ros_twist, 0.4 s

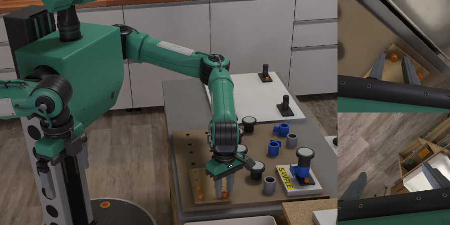R 424 -512 331, 0 0 -100, 0 100 0, 110. L 636 -79 43, -1 -1 -100, -48 -88 1, 33. Base. Camera 1037 -1128 942, -42 77 -48, 89 46 -5

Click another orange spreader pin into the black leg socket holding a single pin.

right_twist: {linear: {x: 0.000, y: 0.000, z: 0.000}, angular: {x: 0.00, y: 0.00, z: 0.00}}
right_gripper: {position: 0.110}
left_twist: {linear: {x: -0.002, y: 0.000, z: -0.010}, angular: {x: 0.00, y: 0.00, z: 0.00}}
left_gripper: {position: 0.034}
cmd_vel: {linear: {x: 0.000, y: 0.000}, angular: {z: 0.000}}
